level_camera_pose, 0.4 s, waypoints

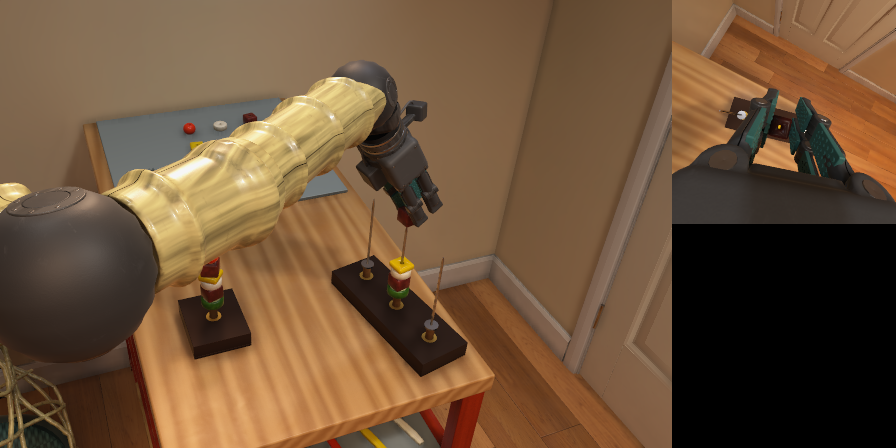R 148 573 852, 43 86 29, 55 1 -83, 26. Base. Camera 803, 3 59 81, 100 -5 0
R537643463543586529555501417026 B500500500

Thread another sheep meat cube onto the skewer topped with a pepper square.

R537648463543586529555501417022
